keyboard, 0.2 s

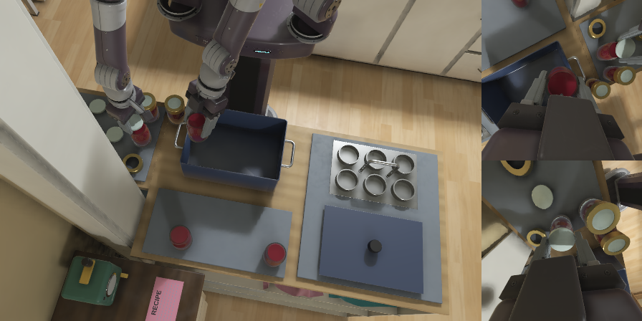R -262 961 523, 0 100 1, 50 0 87, 50. L -74 893 480, -27 93 -26, -70 0 72, 56. Base. Camera 1080, 4 92 39, 100 -4 0

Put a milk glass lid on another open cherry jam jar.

R> d4 f6 s4 x6 L> x8
